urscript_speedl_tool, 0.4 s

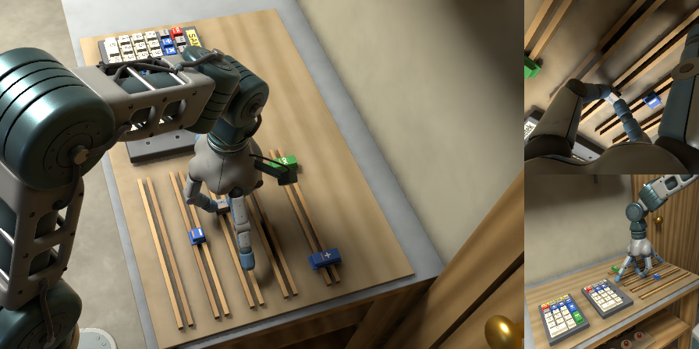R 18 823 522, 0 100 0, -94 0 -34, 14, tips 0 -16 157, 122 0 140, 0 18 157, -122 0 140. Camera 865, 8 82 57, 100 -10 0

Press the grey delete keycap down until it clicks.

speedl(in_tool([0.000, 0.000, -0.061, 0.00, 0.00, 0.00]), a=5)
rq_move(255)
set_thumb([0.000, 0.000, 0.000])
set_index([-0.021, 0.000, 0.016])
set_middle([0.000, 0.000, 0.000])
set_ring([0.020, 0.000, 0.015])
